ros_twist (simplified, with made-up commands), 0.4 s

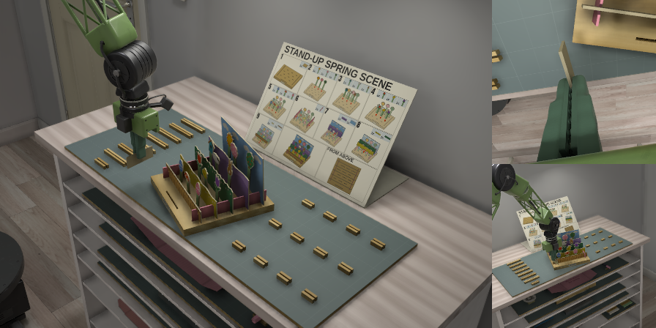R 860 -90 89, -1 0 -100, 91 -42 -1, 1. Base. Camera 1442 -1122 806, -25 81 -53, 95 30 1

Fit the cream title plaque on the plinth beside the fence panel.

twist: {linear: {x: 0.104, y: -0.054, z: 0.000}, angular: {x: -0.01, y: -0.01, z: 1.48}}
gripper: {position: 0.000}
cmd_vel: {linear: {x: 0.000, y: 0.000}, angular: {z: 0.000}}
